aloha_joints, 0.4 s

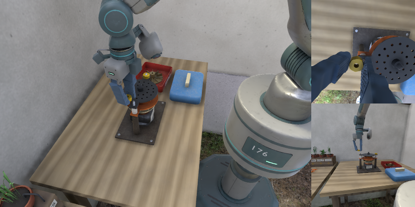R joints 54 27 98 -2 56 -148, 347 -443 199, -5 0 -100, -99 -10 5, 24. Torso joints 163. Base. Camera 711 -124 620, -61 -38 -69, -52 85 0
[0.935, 0.471, 1.714, -0.041, 0.983, -2.585, 0.27, 0.163, 0.000, 0.000, 0.000]

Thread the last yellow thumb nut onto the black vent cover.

[0.948, 0.446, 1.781, -0.063, 0.934, -2.877, 0.00, 0.163, 0.000, 0.000, 0.000]
